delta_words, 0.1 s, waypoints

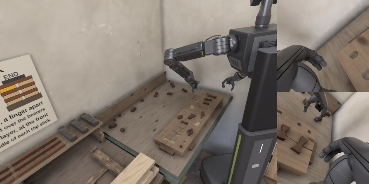R 640 683 1180, -2 100 4, -58 -4 81, 50, tips 13 8 104, 20 70 105, 5 71 106, -9 34 56, -18 33 50. L 415 740 1308, 3 100 3, -59 4 -80, 49, tips 13 -8 105, 19 -70 106, 6 -70 105, -9 -34 55, -18 -33 50. Base. Camera 837, -5 47 88, 99 11 0

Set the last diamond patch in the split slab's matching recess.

R right 1 near 1 tipaway 0t500501501i500500500m500500500r500500500l500500500 L left 100 away 40 ccw 5 close 1t500500500i500500500m500499500l501500500 B500500500
